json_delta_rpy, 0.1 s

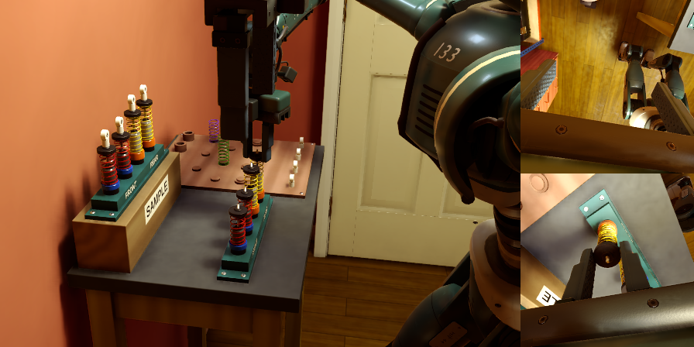R 407 -136 119, -1 0 -100, -95 31 0, 29. L 316 366 388, 0 0 -100, 0 -100 0, 110. Base. Camera 218 835 547, 17 -89 -43, -98 -19 1

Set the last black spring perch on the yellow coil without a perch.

{"right": {"rotation": {"roll": -0.1, "pitch": -0.1, "yaw": 0.0}, "grip": 0.38}}
